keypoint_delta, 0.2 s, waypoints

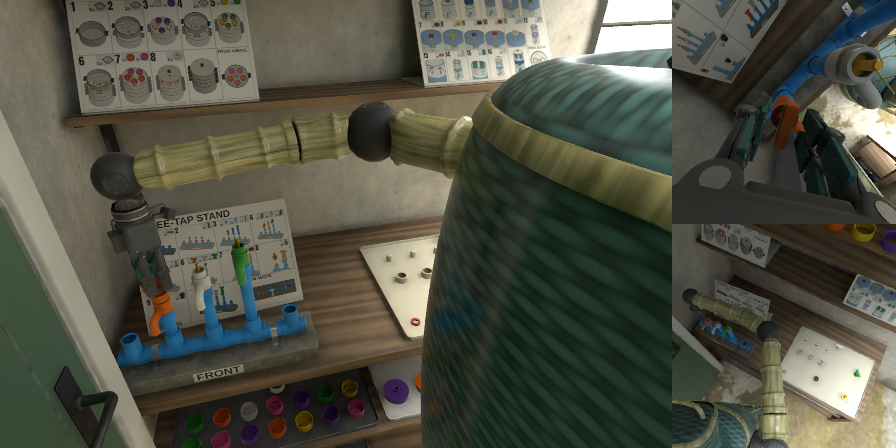R -397 466 627, 0 100 0, 66 0 -75, 40. Base. Camera 722, -2 48 88, 100 4 0

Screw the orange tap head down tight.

R500500499501499501501499501 B500500500
